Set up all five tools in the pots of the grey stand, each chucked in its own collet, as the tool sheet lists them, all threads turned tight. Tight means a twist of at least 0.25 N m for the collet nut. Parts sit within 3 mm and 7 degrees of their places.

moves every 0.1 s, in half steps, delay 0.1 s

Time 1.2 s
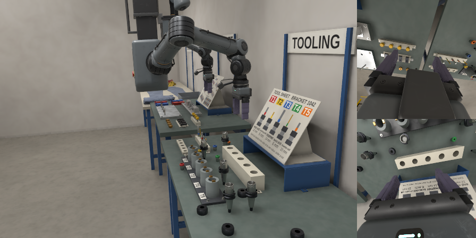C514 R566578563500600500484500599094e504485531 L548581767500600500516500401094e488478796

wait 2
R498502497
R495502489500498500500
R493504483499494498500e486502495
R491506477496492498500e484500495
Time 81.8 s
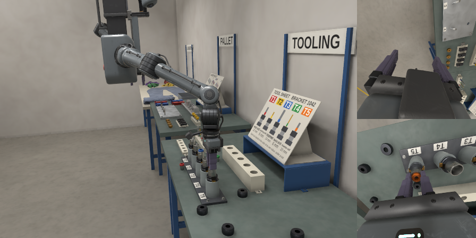C514 R529620523500600501483499598024e472517557 L410571837500600500597500475094e358461802

hold
hold
hold
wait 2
R500482500
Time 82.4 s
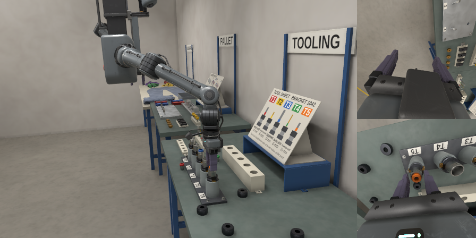C514 R529621523500600500483500598039e472517557 L410571838500600500597500475094e358461802

R501464504500500500506
R505462521
R509472543
R511490569
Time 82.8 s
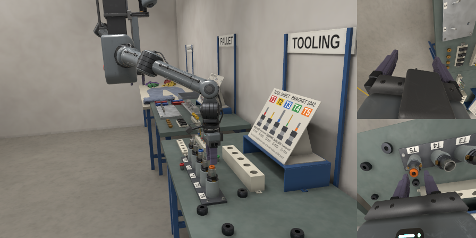C514 R530614528500600500482500598045e468513555 L410571837500600500597500475094e358461802

R514504587e494488495
R518514596
R519518597
R516524597
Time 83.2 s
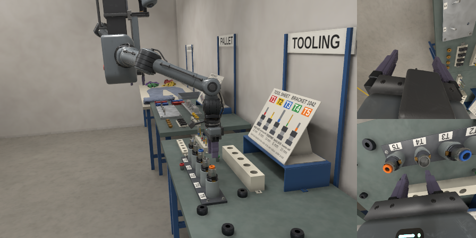C514 R533615545500600500483500598045e468512555 L410571838500600500597500475094e358461802

R516526597
R515528595
R517528594
R517528594
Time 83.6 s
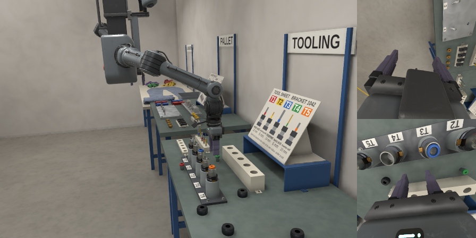C514 R536621566500600500483500598045e472514557 L410571838500600500597500475094e358461802

R517528594
R517528594e546512533
R517528594
R518528593
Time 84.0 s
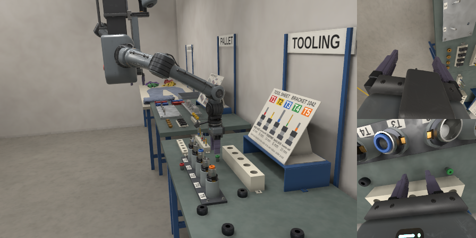C514 R541628590500600500483500598045e484518565 L410571838500600500597500475094e358461802

R516532593
R516534590
R515532585
R513530569
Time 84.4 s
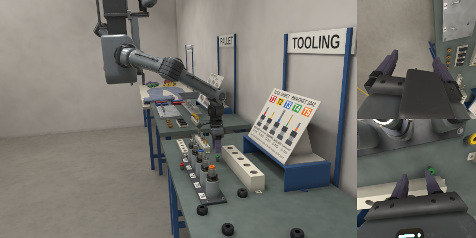C514 R544635607500600500483500598045e491523573 L410571838500600500597500475094e358461802

R509530550e529516540
R504524529e516512525
R503516515e508510514
R501510504
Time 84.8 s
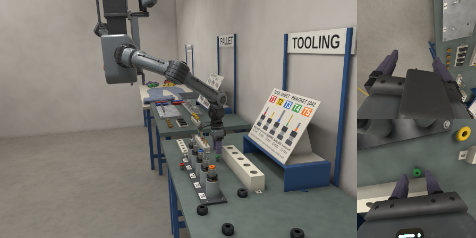C514 R545641617500600500483500598045e497527582 L410571838500600500597500475094e358461802

hold
hold
hold
hold
R500516500
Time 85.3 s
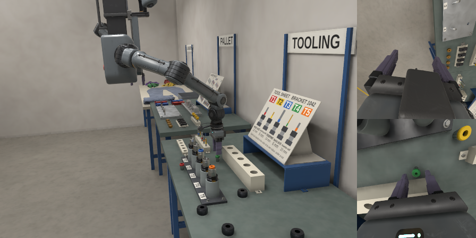C514 R546641618500600500483500598045e498527582 L410571838500600500597500475094e358461802

R502530499
R500530500
R500518500
R499508498
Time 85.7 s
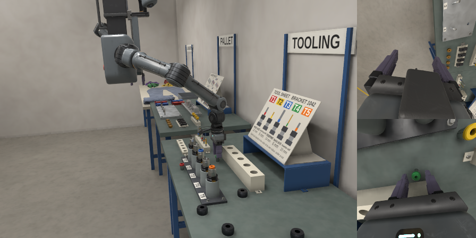C514 R546647618500600500483500598045e498531584 L410571838500600500597500475094e358461802

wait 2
R501500502500500500460
R501502502500500500460
R500502500500500500460
hold
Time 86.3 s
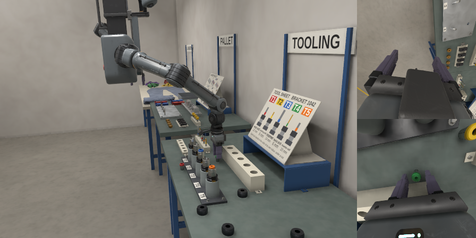C514 R546647618500600500483500598044e498531585 L410571838500600500597500475094e358461802

R500500500500500500470
hold
hold
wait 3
R499488496
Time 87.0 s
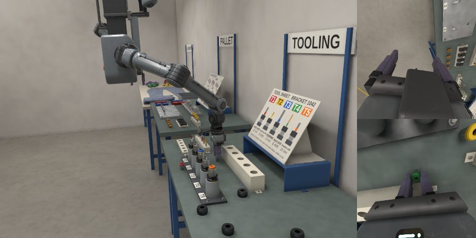C514 R546647617500600500483500598024e498531585 L410571837500600500597500475094e358461802

R499476488
R498464464
R495454442
R493448423
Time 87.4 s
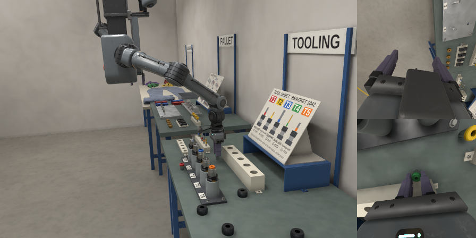C514 R545643614500600500482500598024e496528581 L410571838500600500597500475094e358461802

R492444414e465460449
R491444413e462460451
R490444411e456468453
R485446412e457472457
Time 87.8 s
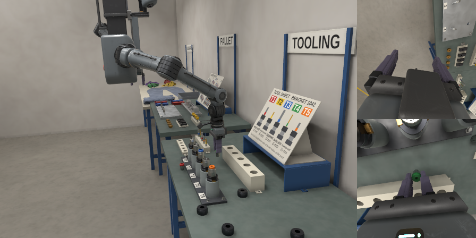C514 R544631596500600501482500598024e488520569 L410571838500600500597500475094e358461802

R482448411e457470462
R478448412
R469448414
R463450415
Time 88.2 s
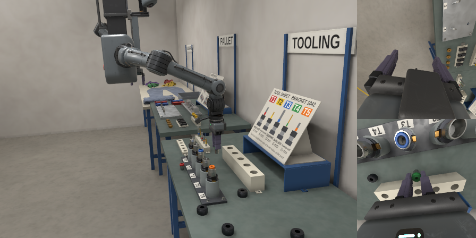C514 R539617574500600501483499598024e474512558 L410571838500600500597500475094e358461802

R460454418
R458460422
R456472426
R464492440
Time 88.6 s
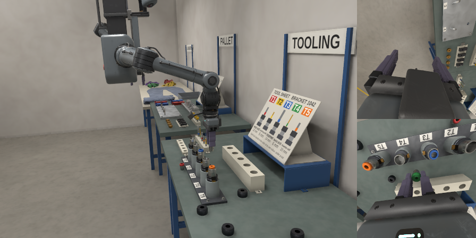C514 R531608558500600501482499598024e464510553 L410571837500600500597500475094e358461802

R474510454
R487518475
R496518491
hold
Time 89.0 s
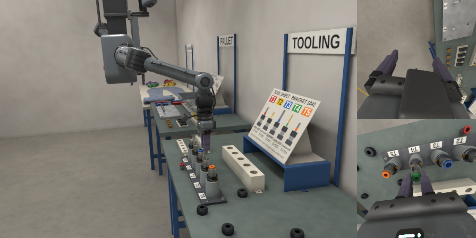C514 R525609548500600501482499598024e458510551 L410571838500600500597500475094e358461802

R500504500
hold
hold
hold
R500512500
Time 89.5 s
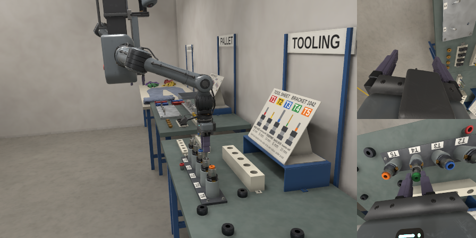C514 R525611547500600500483500598024e458510551 L410571838500600500597500475094e358461802

R500526500
R500532500
R500530500
R500524500
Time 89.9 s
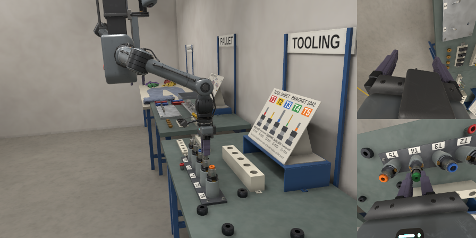C514 R525616547500600500483499598024e461511552 L410571838500600500597500475094e358461802

R500518500
R500512500
R500508500
hold
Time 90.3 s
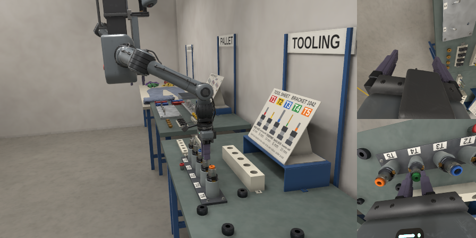C514 R525620548500600500483500598024e462512552 L410571838500600500597500475094e358461802

R500502500
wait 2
R500502500497500500515
hold
R499502498500500500500
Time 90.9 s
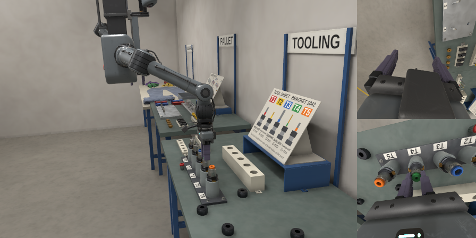C514 R525620548500600500483500598024e462512552 L410571837500600500597500475094e358461802

hold
R502500499
hold
hold
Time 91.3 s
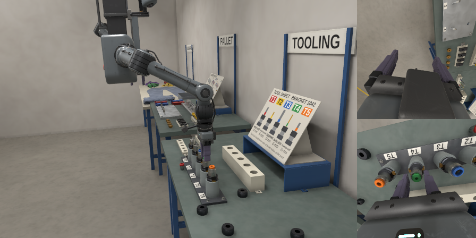C514 R525621547500600500483500598039e462512552 L410571837500600500597500475094e358461802

hold
R498482501
R496462505500500500506
R489460518
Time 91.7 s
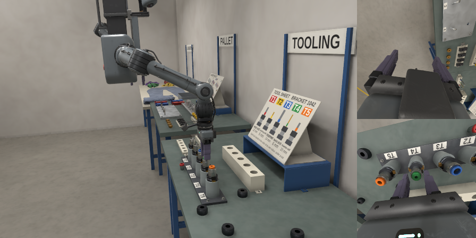C514 R524618548500600500483500598039e461512552 L410571838500600500597500475094e358461802

R480472537
R465490560
R455502577
R451514585
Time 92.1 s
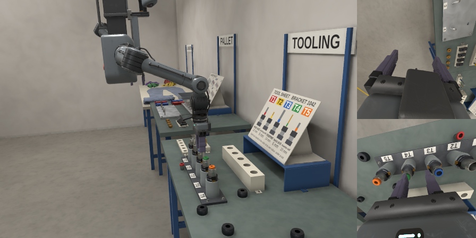C514 R517613560500600500482500598045e453510549 L410571837500600500597500475094e358461802

R451522585
R452528584
R453532581
R453540579
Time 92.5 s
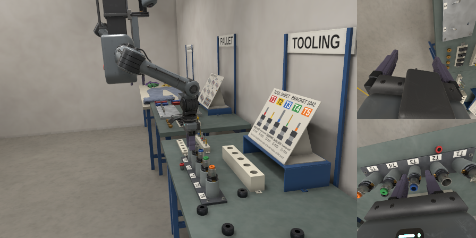C514 R507619579500600500483500598045e452510549 L410571838500600500597500475094e358461802

R457548573
R463560564
R470566554e546520516
R479564535
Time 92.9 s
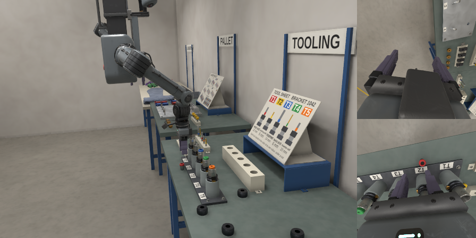C514 R498632593499600500483500598045e460514552 L410571838500600500597500475094e358461802

R493552518
R494538505
R498522501
R500512500
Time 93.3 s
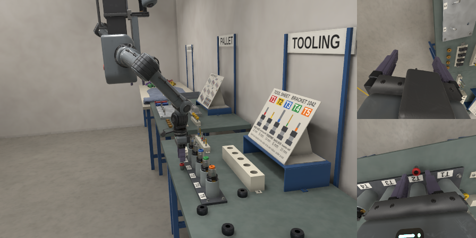C514 R497641595500600500483500598045e465517554 L410571838500600500597500475094e358461802

hold
hold
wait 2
R500516500
R499530498
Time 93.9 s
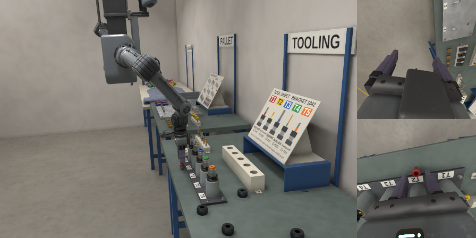C514 R497642596500600500483500598045e466518555 L410571837500600500597500475094e358461802

R497528500
R500518500
hold
hold
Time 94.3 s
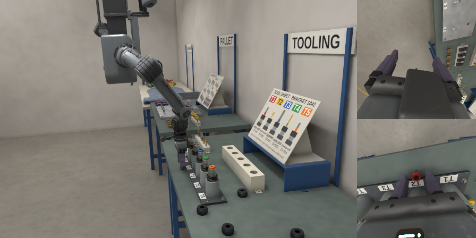C514 R496647596500600500483500598045e468520556 L410571838500600500597500475094e358461802

R500500500500500500460
R500500500500500500460
R500502500500500500460
hold
hold
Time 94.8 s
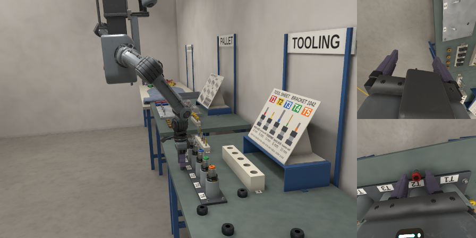C514 R497647596500600500483500598043e468520556 L410571838500600500597500475094e358461802

R500500500500500500464
hold
hold
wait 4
R501478502
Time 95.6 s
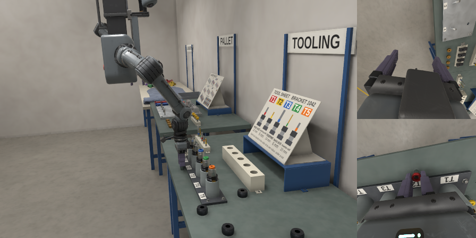C514 R497647596500600500483500598024e468520556 L410571838500600500597500475094e358461802

R502454503
R506432508
R509418516
R516412528
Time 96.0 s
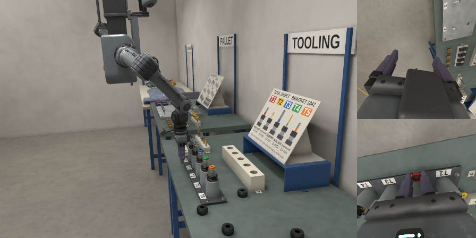C514 R497636597500600500483500598024e464517554 L410571837500600500597500475094e358461802

R523414538
R529420546
R532424551e537484513
R533432555
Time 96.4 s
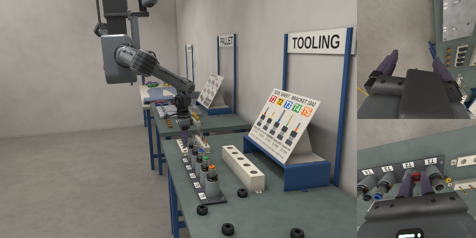C514 R503615607500600500483500598024e466512554 L410571838500600500597500475094e358461802

R534440557
R532458554
R529478546
R520504535
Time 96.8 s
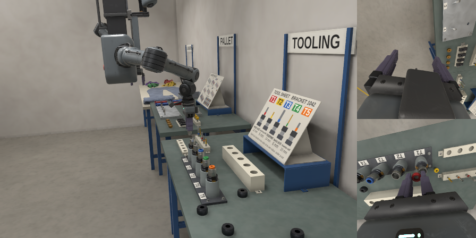C514 R510606618500600500483500598024e477510560 L410571838500600500597500475094e358461802

R514522522
R505526511
R502518503
R500510500
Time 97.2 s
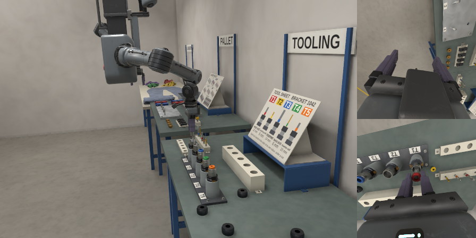C514 R512610622500600500483500598024e481512562 L410571838500600500597500475094e358461802

hold
R500500500
hold
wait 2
R500514500
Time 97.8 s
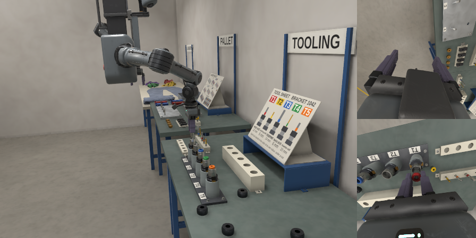C514 R512611622500600500483500598024e481512563 L410571838500600500597500475094e358461802

R500526500
R500532500
R502530499
R500524500
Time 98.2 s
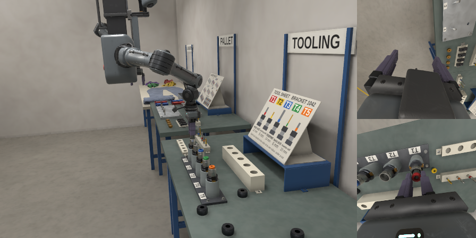C514 R512617621500600500482500598024e482515564 L410571838500600500597500475094e358461802

R500518500e505502504
R500514500e505500504
R500508500e503498500
R500504500
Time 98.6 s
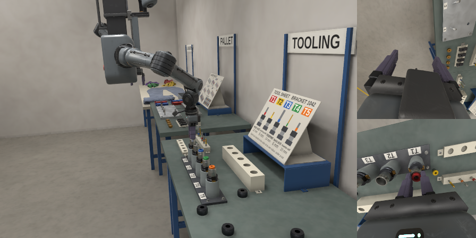C514 R512620621500600500483500598024e483515564 L410571838500600500597500475094e358461802

hold
hold
R500504500500500500515
hold
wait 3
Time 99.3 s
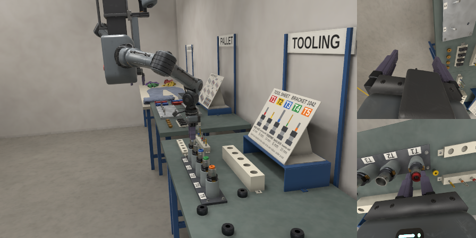C514 R512620621500600500483500598026e483515564 L410571837500600500597500475094e358461802

hold
hold
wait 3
R500478500
R502458503500498500506
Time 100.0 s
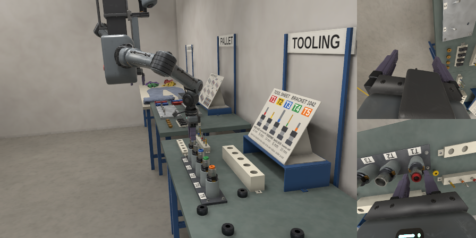C514 R512621621500600500483500598039e483515565 L410571838500600500597500475094e358461802

R508456514500496500500
R515468531500496500500
R526492553500496500500
R535518568500496500500
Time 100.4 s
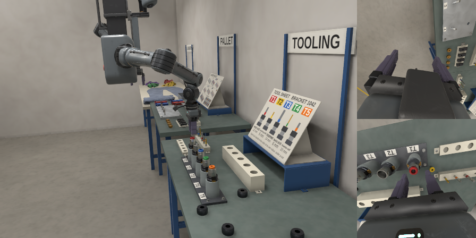C514 R515612626500600500480500598045e488513568 L410571837500600500597500475094e358461802

R535546571
R529568560500496500500
R521582542e537536555
R514584527500496500500
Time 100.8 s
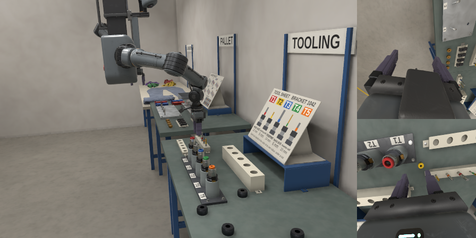C514 R521622639500600500477500597045e497519579 L410571838500600500597500475094e358461802

R508576514499496498500
R502562506
R500542500502498499500
R500524497
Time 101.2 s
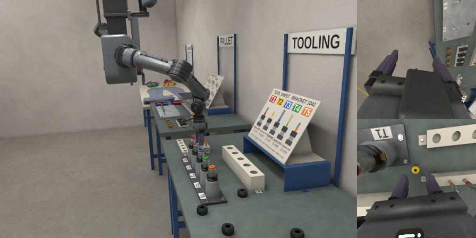C514 R523639644500600499475500597045e501528587 L410571838500600500597500475094e358461802

R500510497500498500500
hold
R501500502
hold
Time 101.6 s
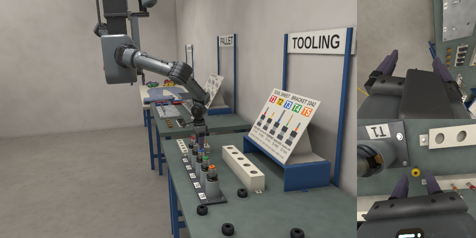C514 R523641643500600500474500597045e501528588 L410571838500600500597500475094e358461802

hold
R499516498
R498530497
R496528498
R497518500
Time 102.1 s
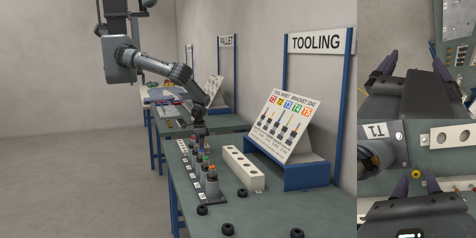C514 R523646643500600500474500597045e501531589 L410571838500600500597500475094e358461802

hold
hold
R500502500500500500460
R500502500500500500460
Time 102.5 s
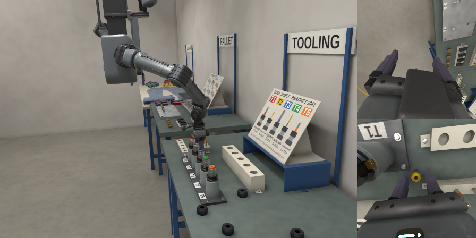C514 R523647643500600500474500597045e501532589 L410571838500600500597500475094e358461802

R500502500500500500460
hold
R500500500500500500460
R500500500500500500472
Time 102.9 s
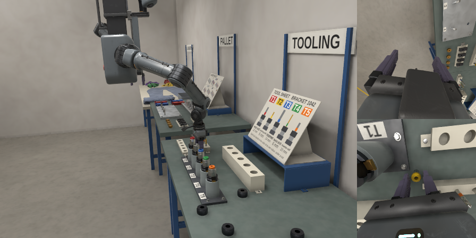C514 R523647643500600500474500597024e501532589 L410571838500600500597500475094e358461802

hold
hold
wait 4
R502476499
R502450496e500468483
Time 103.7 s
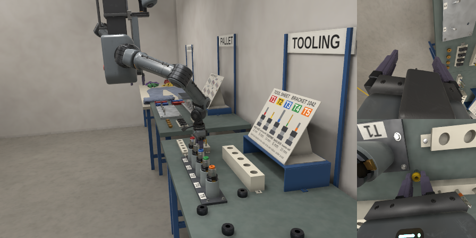C514 R523646643500600500474500597024e501531588 L410571838500600500597500475094e358461802

R506428481e494452468
R508416467500500500500e485450459
R512414452e474448447
R511420437
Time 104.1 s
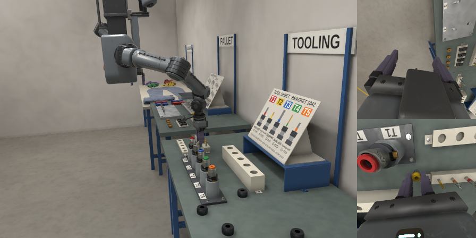C514 R524630638501600500474500597024e499523582 L410571838500600500597500475094e358461802

R507430425
R501440420
R490448415
R476454413
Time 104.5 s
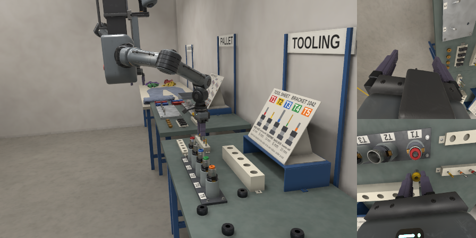C514 R525615621500600500474500597024e489514569 L410571838500600500597500475094e358461802

R469462414
R468472419
R473488433
R477504448
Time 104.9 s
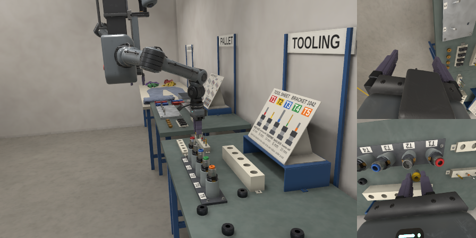C514 R519608603500600500474500597024e472510557 L410571837500600500597500475094e358461802

R486514471
R496516488
R500510497
hold
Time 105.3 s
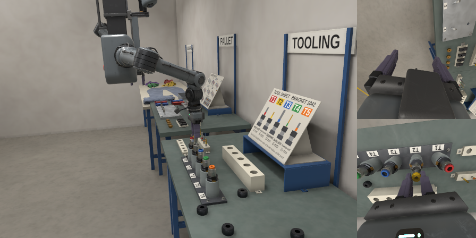C514 R516611597500600500474500597024e466511554 L410571838500600500597500475094e358461802

hold
R500500500
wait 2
R500514500
R501526502
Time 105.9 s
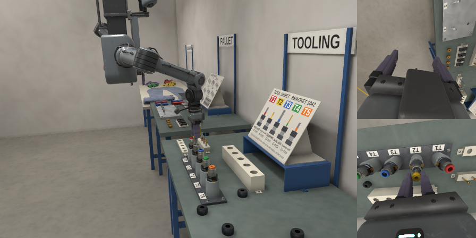C514 R516612597500600500474500597024e466511554 L410571837500600500597500475094e358461802

R501532502
R500530500
R500524500
R500518500
